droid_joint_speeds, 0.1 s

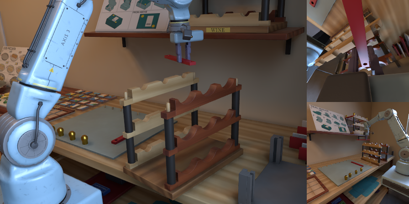R joints 12 25 1 81 -26 88 -96, 580 -105 322, 0 0 -100, 86 -51 1, 21. Torso joints 585. Camera -258 -655 492, 74 60 -30, 61 -79 -6

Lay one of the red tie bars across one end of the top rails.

[0.38, 0.29, 0.07, -0.36, -0.16, 0.09, -0.99, 1.00, 0.000]
